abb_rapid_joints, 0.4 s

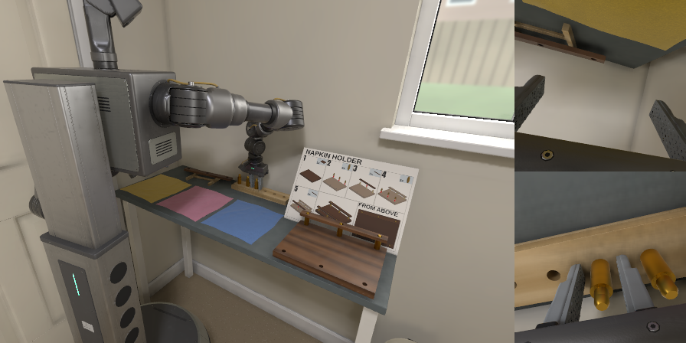R joints 82 37 -108 94 -65 -15 157, 538 -291 36, 12 -2 -99, 19 98 0, 34. L joints -21 0 -9 139 1 -58 -1, 425 187 115, 85 -15 -50, 14 99 -6, 110. Torso joints 781. Base. Camera -560 -684 576, 88 31 -37, 35 -94 3
T_ROB_R: MoveAbsJ [81.7,36.9,-107.7,93.8,-65.1,-14.5,157.0], vmax, fine, tool0;
T_ROB_R: g_MoveTo 34.5;
T_ROB_L: MoveAbsJ [-21.5,-0.3,-9.5,138.9,1.2,-57.5,-1.2], vmax, fine, tool0;
T_ROB_L: g_MoveTo 110.0;
Set_torso [780.8];
Set_base [0.0,0.0,0.0];

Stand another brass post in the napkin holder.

T_ROB_R: MoveAbsJ [81.9,37.0,-107.6,94.1,-65.3,-14.5,157.1], vmax, fine, tool0;
